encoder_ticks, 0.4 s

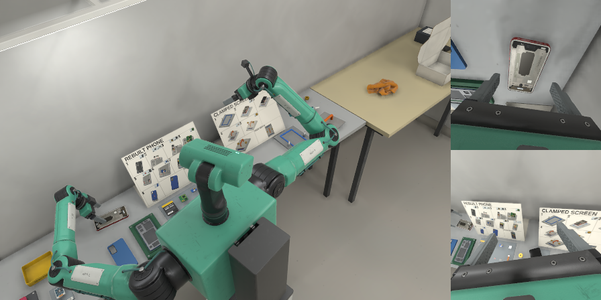R joints -4 77 55 124 -89 92 20, 442 -490 475, 75 14 -65, 14 -99 -5, 110. L joints 66 27 -66 60 -93 86 -79, 722 178 65, -11 -36 -93, 96 -29 0, 93. Torso joints 646. Base. Camera -428 334 1357, 54 -45 -71, -71 -70 -9
1998,2923,2670,3459,1035,3090,2279,110,2802,2354,1301,2730,991,3023,1144,93,646,0,0,2048

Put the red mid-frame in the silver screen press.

1998,2923,2670,3459,1034,3090,2279,110,2777,2342,1292,2704,982,2994,1116,93,647,0,0,2048
